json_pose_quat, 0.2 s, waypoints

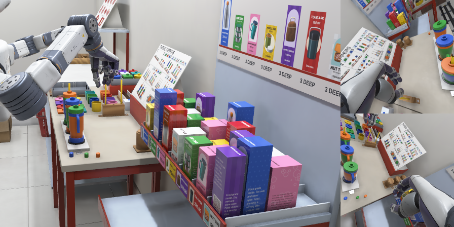R 443 -250 1164, 0 0 -100, 77 64 0, 24, tips 15 27 125, 24 66 125, 6 66 125, -10 40 66, -21 39 59. L 509 306 1090, -1 -1 -100, -57 82 0, 15, tips 15 -31 124, 24 -62 125, 7 -62 125, -10 -41 66, -21 -39 60. Base. Camera 228 -1577 1471, 32 90 -29, 95 -32 5
{"right": {"position": [0.443, -0.250, 1.164], "rotation": [0.002, 0.424, 0.906, 0.001], "gripper": 0.024, "thumb": [0.015, 0.027, 0.125], "index": [0.024, 0.066, 0.125], "middle": [0.006, 0.066, 0.125], "ring": [-0.010, 0.040, 0.066], "little": [-0.021, 0.039, 0.059]}, "left": {"position": [0.509, 0.306, 1.090], "rotation": [0.003, 0.297, -0.955, 0.002], "gripper": 0.015, "thumb": [0.015, -0.031, 0.124], "index": [0.024, -0.062, 0.125], "middle": [0.007, -0.062, 0.125], "ring": [-0.010, -0.041, 0.066], "little": [-0.021, -0.039, 0.060]}, "base": [0.000, 0.000, 0.000]}

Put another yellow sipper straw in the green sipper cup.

{"right": {"position": [0.443, -0.250, 1.163], "ring": [-0.010, 0.040, 0.067]}, "left": {"position": [0.544, 0.331, 1.080], "rotation": [-0.001, 0.327, -0.945, 0.000], "thumb": [0.015, -0.032, 0.124], "middle": [0.007, -0.063, 0.125]}}
